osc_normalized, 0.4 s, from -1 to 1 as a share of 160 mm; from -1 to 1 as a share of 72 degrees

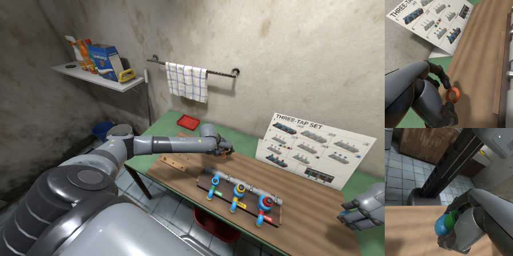R 454 -363 211, 2 1 -100, -77 64 -1, 36, tips 17 20 123, 26 73 125, 6 72 124, -14 43 56. L 574 91 86, -1 0 -100, -74 67 0, 12, tips 17 -27 107, 26 -67 108, 6 -44 67, -13 -42 60. Base. Camera 122 39 702, 63 35 -70, 48 -88 0

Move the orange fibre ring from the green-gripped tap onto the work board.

[0.000, 0.000, 0.000, 0.000, 0.000, 0.000, 0.56, 0.000, 0.000, 0.000, 0.000, 0.000, 0.000, 0.000, 0.000, 0.000, 0.000, 0.000, 0.000, 0.046, 0.006, -0.375, 0.000, 0.000, 0.000, 0.83, 0.000, 0.000, 0.000, 0.000, 0.000, 0.000, 0.000, 0.000, 0.000, 0.000, 0.000, 0.000, 0.000, 0.000, 0.000]
